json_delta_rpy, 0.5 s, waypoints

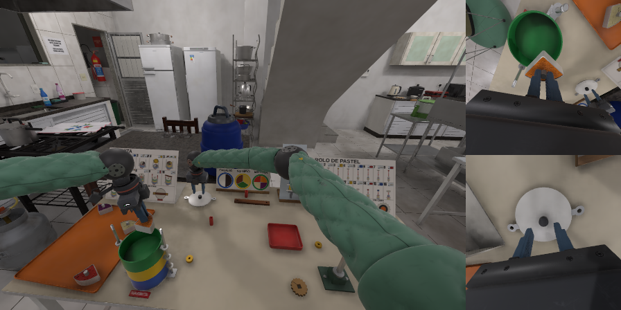R 973 -5 62, 0 0 -100, -31 -95 0, 42. L 637 176 253, 1 -13 -99, 100 7 0, 12. Base. Camera 156 -17 704, 87 -20 -46, -22 -98 0

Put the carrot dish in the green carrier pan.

{"right": {"position": {"x": 0.4, "y": 0.2, "z": -0.7}}, "left": {"position": {"x": -11.3, "y": -12.1, "z": -30.5}, "rotation": {"roll": -0.3, "pitch": 0.1, "yaw": 7.7}, "grip": 0.00}}
